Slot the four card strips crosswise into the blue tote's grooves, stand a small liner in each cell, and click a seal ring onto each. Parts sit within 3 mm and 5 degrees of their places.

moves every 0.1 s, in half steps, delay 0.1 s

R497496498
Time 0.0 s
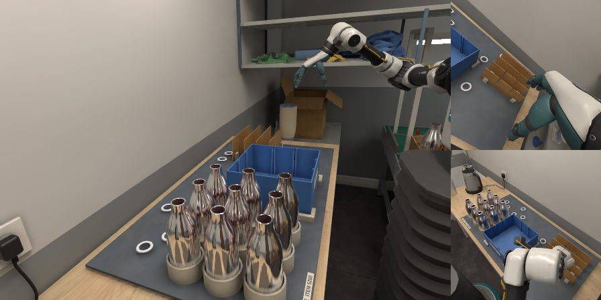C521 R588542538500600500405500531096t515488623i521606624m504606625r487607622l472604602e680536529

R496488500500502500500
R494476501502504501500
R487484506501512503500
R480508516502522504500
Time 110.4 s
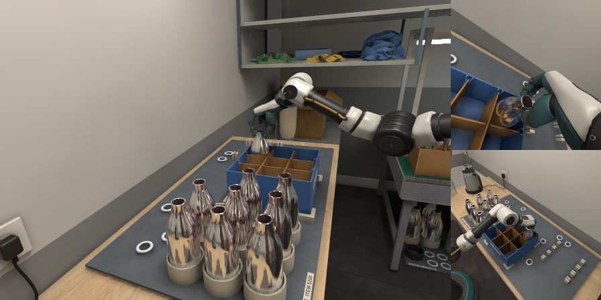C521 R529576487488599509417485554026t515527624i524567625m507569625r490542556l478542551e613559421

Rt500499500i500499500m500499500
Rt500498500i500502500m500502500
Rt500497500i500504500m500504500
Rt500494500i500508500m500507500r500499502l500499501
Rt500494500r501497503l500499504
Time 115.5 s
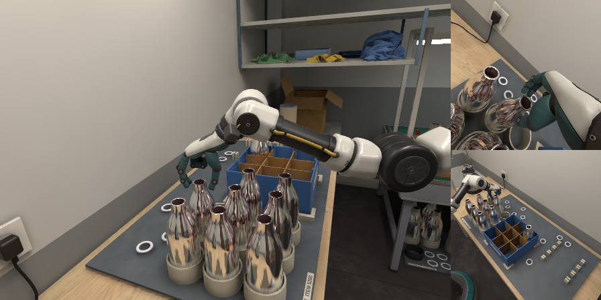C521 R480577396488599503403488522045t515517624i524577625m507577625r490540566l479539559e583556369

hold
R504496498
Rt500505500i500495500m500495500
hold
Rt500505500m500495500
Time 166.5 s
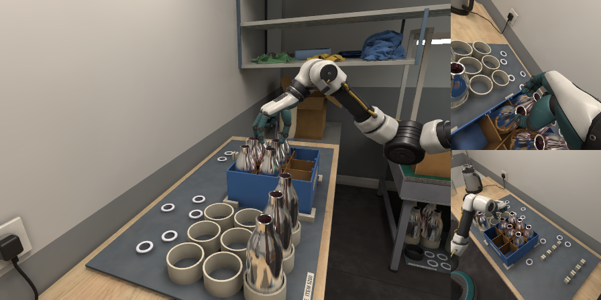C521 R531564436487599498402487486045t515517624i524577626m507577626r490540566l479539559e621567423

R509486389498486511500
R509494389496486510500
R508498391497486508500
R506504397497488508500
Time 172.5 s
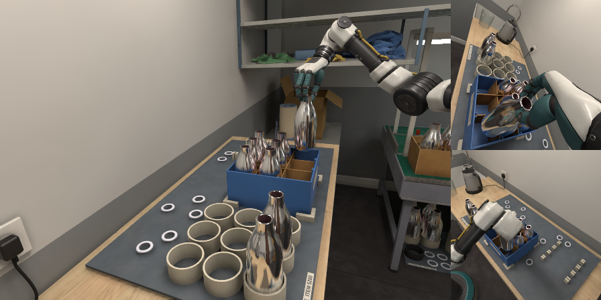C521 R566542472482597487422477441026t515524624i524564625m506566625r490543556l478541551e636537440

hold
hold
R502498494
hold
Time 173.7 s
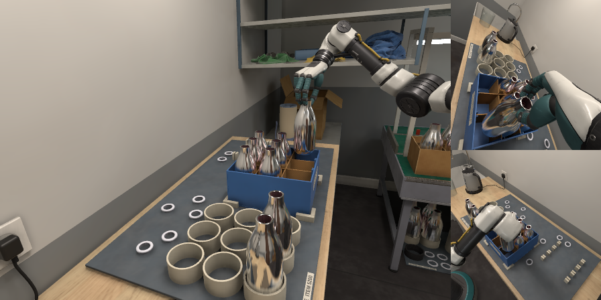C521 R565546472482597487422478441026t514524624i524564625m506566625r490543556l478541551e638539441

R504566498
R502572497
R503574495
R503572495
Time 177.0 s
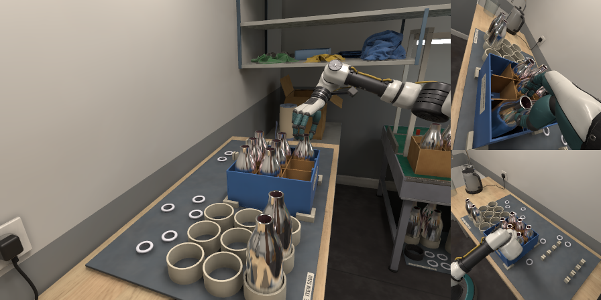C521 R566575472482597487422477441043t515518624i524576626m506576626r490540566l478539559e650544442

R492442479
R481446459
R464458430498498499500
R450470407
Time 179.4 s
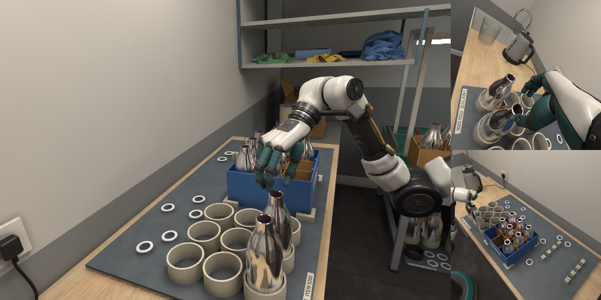C521 R524568377480597485423475442045t515517624i524577626m506577626r490540566l478539559e606584388

hold
R502514497
R503532499
R503542499
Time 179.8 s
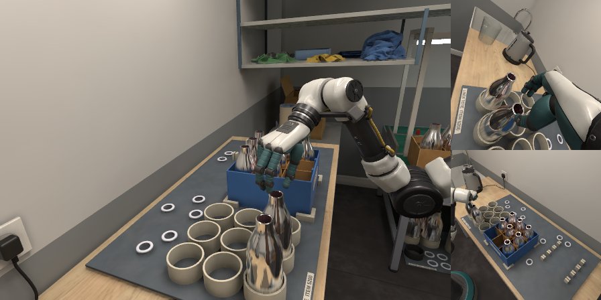C521 R524570377480597485423475442045t515517624i524577626m506577626r490540566l478539559e606584387

R503538499502500501500
R501522498
hold
hold
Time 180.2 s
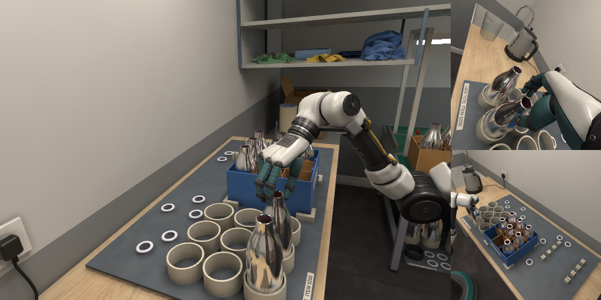C521 R524577377480597486423475441045t515517624i524577626m506577626r490540566l478539559e610588387

hold
hold
hold
R503496499
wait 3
Rt500505500i500494500m500494500
hold
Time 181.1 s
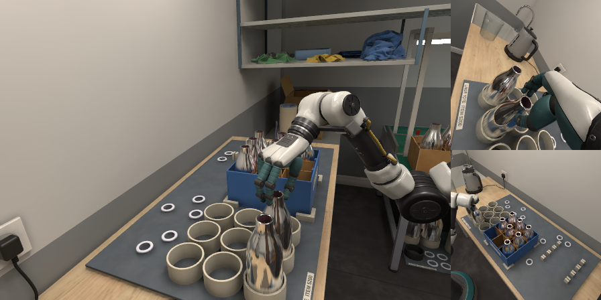C521 R524577377480597486423475441045t515517624i524577626m506577626r490540566l478539559e610588387

Rt500505500i500494500m500494500
Rt500504500i500494500m500494500
Rt500504500i500494500m500494500
Rt500504500i500494500m500494500
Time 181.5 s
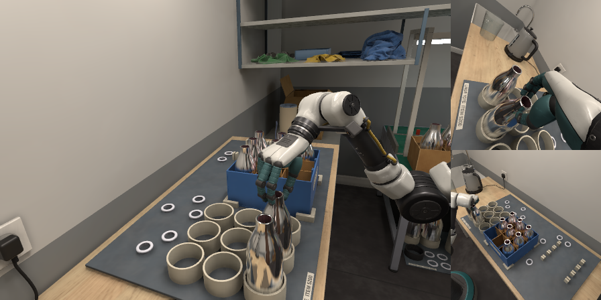C521 R524577377480597486423475441032t515522624i524569626m506570626r490540566l478539559e610588387

Rt500503499i500498499m500498499
Rt501511497i499495498m500495497r500500498l500500499
Rt501518495i499493497m500493496r500500497l501500497
Rt501520495i499491498m500491497r500500497
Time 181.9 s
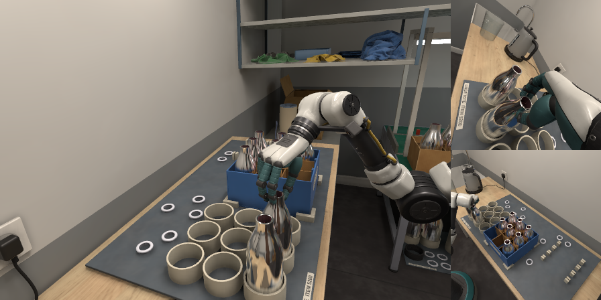C521 R524577377480597486423475441028t515523624i524566625m506567625r490540565l478539559e610588387

R501488498i499491498r500500497l501501497
R502470497r500500497
R502450497r500500497l500500498
R502432497r500500497l500500498
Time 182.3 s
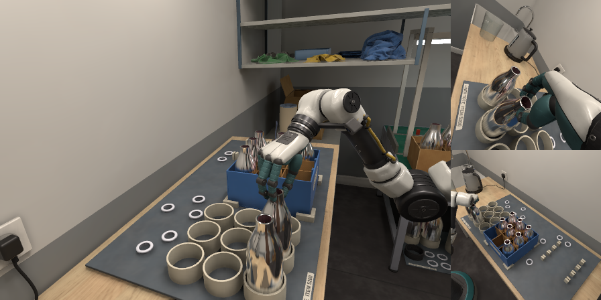C521 R524574377480597486423475441027t515524624i524566625m506566625r490540561l479540555e609587387

R505424503500498500500
R509420515t502518495r500501497l500501498
R520424539500498500500
R533430568500496500500
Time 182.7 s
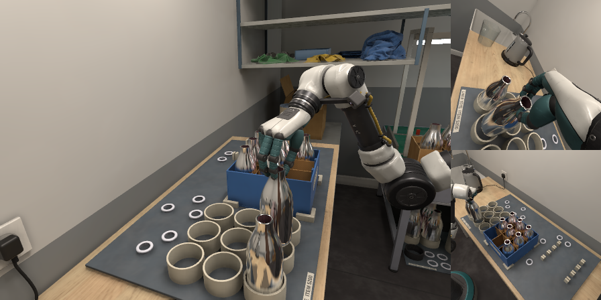C521 R525560379480597485423475441027t515524624i524566625m506566625r490541558l479541553e603580390

R543438589501494498500r499501499l500501499
R548446599501492498500
R549452602500492500500
R549458602500492500500r500502499
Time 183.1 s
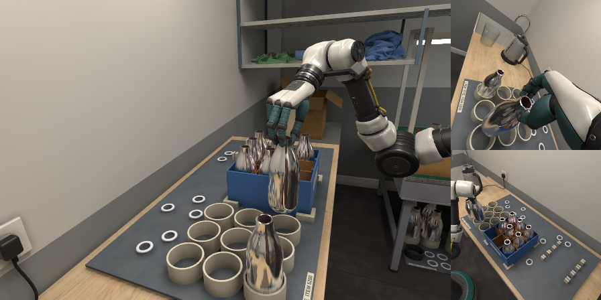C521 R533550397481597485426476437027t516524624i524566625m506566625r490542557l478542551e608569410

R549460602500494500500
R549462605501494498500
R551466606501492498500
R550472608501492498500
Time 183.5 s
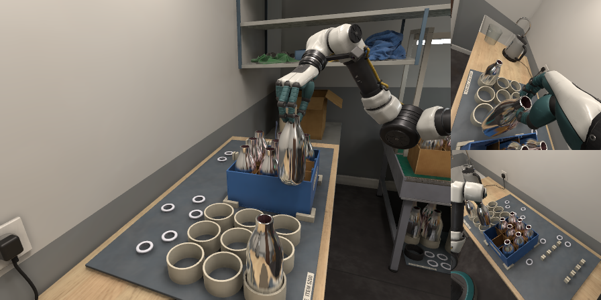C521 R542543418483597485428477434027t516524624i524566625m506566625r490543556l478542551e621557428

R550476608500492500500
R549482605500494500500
R548488597501494498500
R542498583501494498500
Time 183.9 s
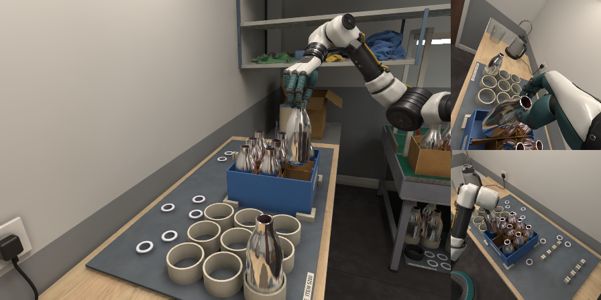C521 R552539439484597484432477431027t516524624i524566625m506566625r490543556l478542551e629547436

R532506565
R525510547503498499500
R516510527503498499500
R509508513
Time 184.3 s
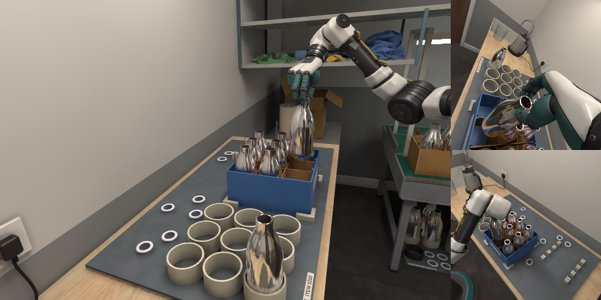C521 R557541452484597484433478429027t516524624i524566625m506566625r490543556l478542551e631543438

R505504503
hold
hold
hold
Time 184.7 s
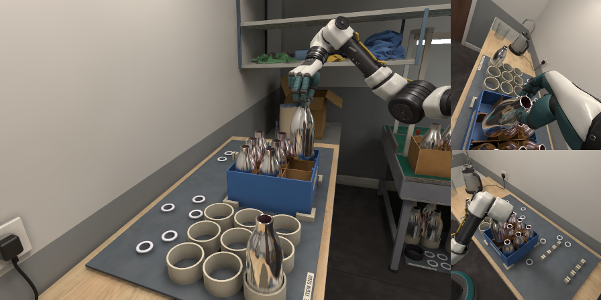C521 R558542453485598484434478428027t516524624i524566625m506566625r490543556l478542551e631542438

hold
R500510496
R499528497
R501548498
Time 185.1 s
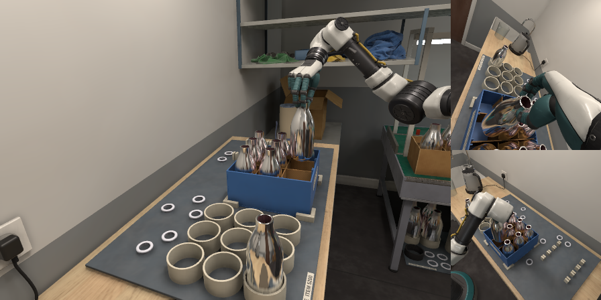C521 R557544453485598484434478428027t516524624i524566625m506566625r490543556l478542551e631543438

R501558498
R502566497
R502570497
R502572497
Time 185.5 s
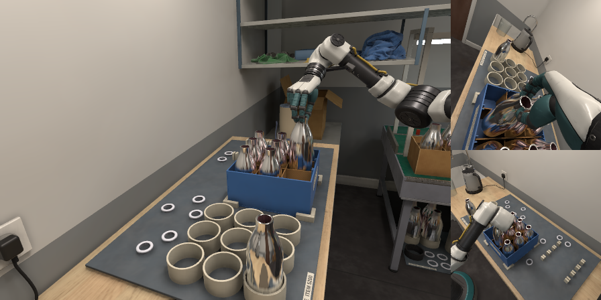C521 R557556453485598484434478428027t516524624i524566625m506566625r490543556l478542551e637546439

R502572497
R504566498
R504558498
R502540497
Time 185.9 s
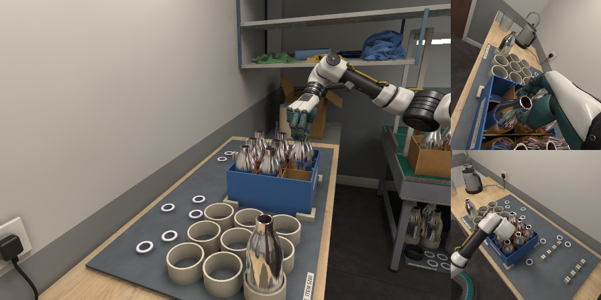C521 R557571453485598484434478428027t516524624i524566625m506566625r490543556l478542551e643550440

R502522497
R500508496
R502500497
hold
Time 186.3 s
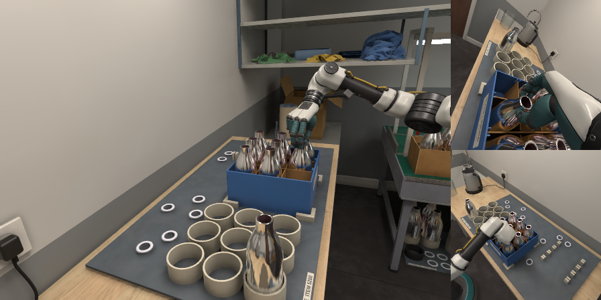C521 R557576453485598484434478428027t516524624i524566625m506566625r490543556l478542551e644551440

hold
Rt500509498i499495498m500496498
Rt500499500i500499500m500499500
Rt500498500i500502500m500502500
Rt500497500i500505500m500504500
Rt500494500i500510500m500510500r500499502l500499501
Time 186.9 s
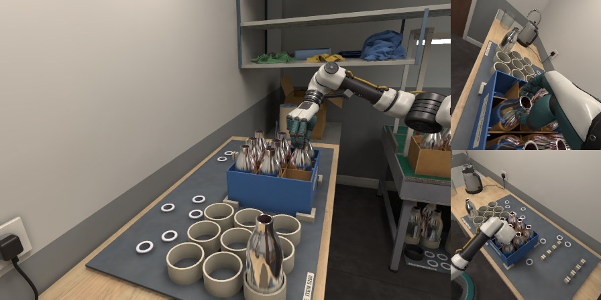C521 R557575453485598484434478428031t515522624i524567625m506568626r490543556l478542551e644551440

Rt500494500r500500504l500500503
Rt500498500i500505500m500505500r500499505l500499504
Ri499501500r500499503
Rm500499500r500497504l501498504
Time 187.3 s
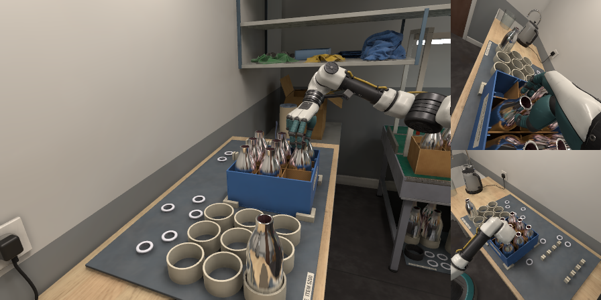C521 R557576453485598484434478428044t515517624i524576625m506577626r490542560l478541555e644551440

hold
Rr500499504l501499503
Rr500500502
Rr500500502
Rr500500501l500500501
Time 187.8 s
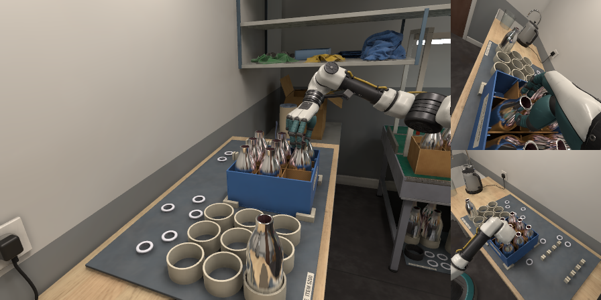C521 R557576453485598484434478428043t515518624i523576625m506576626r490540565l479539559e644551440

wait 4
R502478497t500499500i500501500m500502500
R502460494
R496446483
R488448466
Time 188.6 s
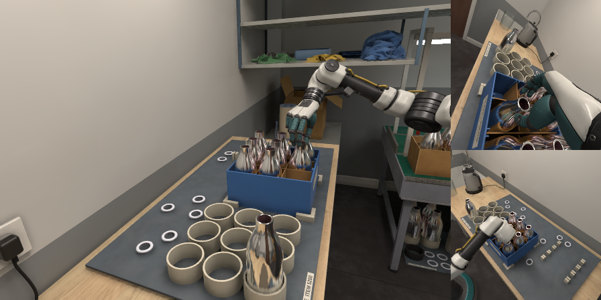C521 R557572453485598484434478428045t515517624i523577625m506577626r490540566l479539560e644550440

R476456437
R465468414
R457480397499500502500
R454486393
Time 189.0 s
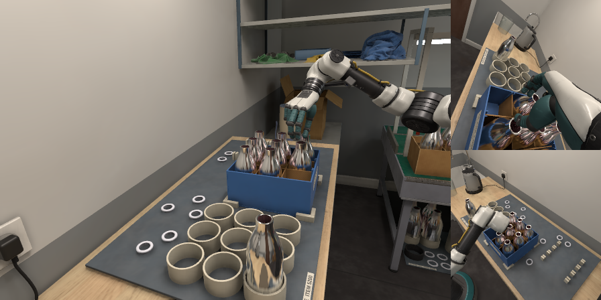C521 R553564443485598484434478428045t515517624i523577625m506578626r490540566l479539560e641551439

R455492391
R455492391
R455494391
R455492391499500502500
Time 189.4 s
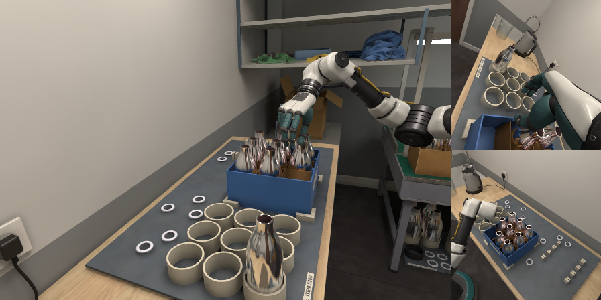C521 R544563423484597484434477429045t515517624i523577625m506578626r490540566l479539560e633560433

R455494391
R455494391
R455496391
R457496392499500502500
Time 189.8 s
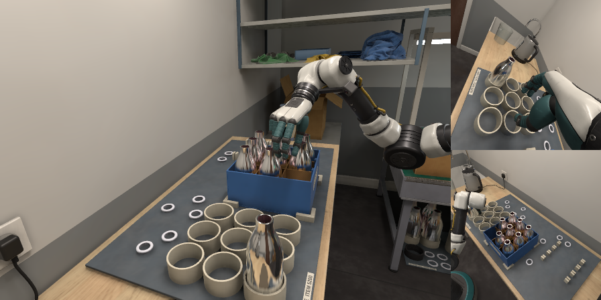C521 R535562402484597483434477429045t515517624i523577625m506578626r490540566l479539560e618571418

R455498391
R457498392
R457500392
R457502392
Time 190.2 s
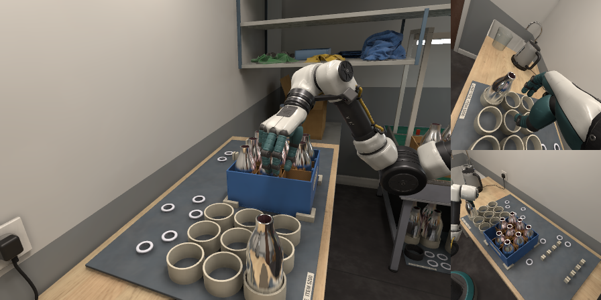C521 R526563381483597482434476429045t515517624i523577625m506578626r490540566l479539560e604577397

R458508395
R461512402499500502500
R472522425
R484524454
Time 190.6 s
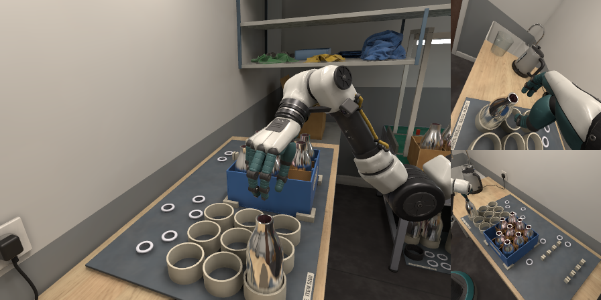C521 R518565361483597482434476429045t515517624i523577625m506578626r490540566l479539560e595577374

R494518480
hold
hold
hold
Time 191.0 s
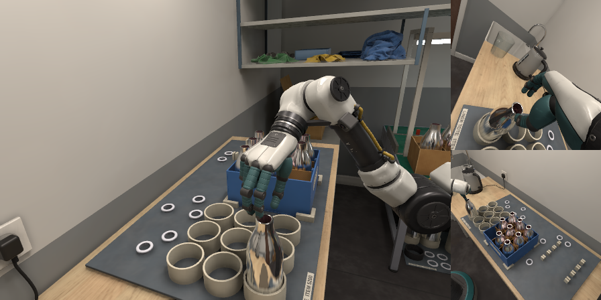C521 R515568355483597482434475429045t515517624i523577625m506578626r490540566l479539560e596578367

hold
R502514497
R501532498
R501542498
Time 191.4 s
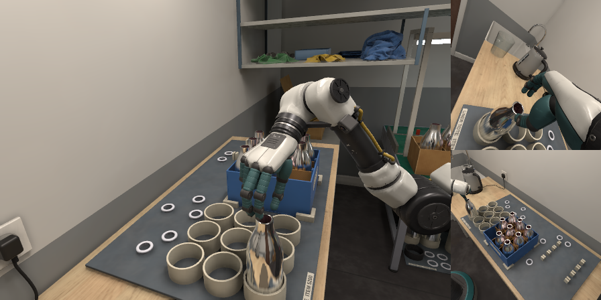C521 R515570355483597482434475429045t515517624i523577625m506578626r490540566l479539560e596579367

R501536498
R502522497
R502508497
hold
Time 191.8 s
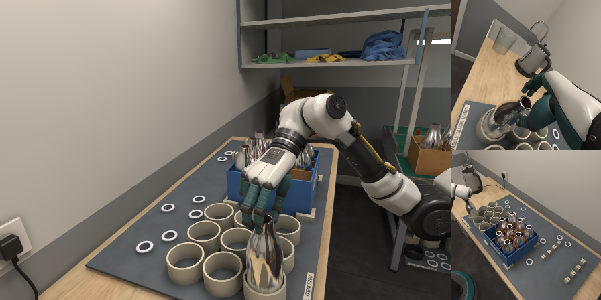C521 R515577355483597482434475429045t515517624i523577625m506578626r490540566l479539560e599582367

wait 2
Rt500505500i500495500m500495500
hold
Ri500495500m500495500
Rt500504500i500495500m500494500
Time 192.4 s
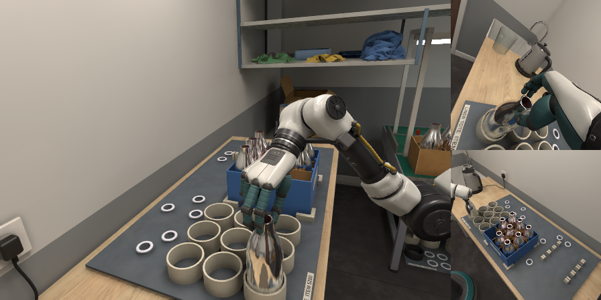C521 R515577355483597482434475429038t515520624i523573625m506574626r490540566l479539560e599583367

Ri500495500m500494500
Rt500503500i500495500m500494500
Rt500499500i500495500m500499500
Ri500495500
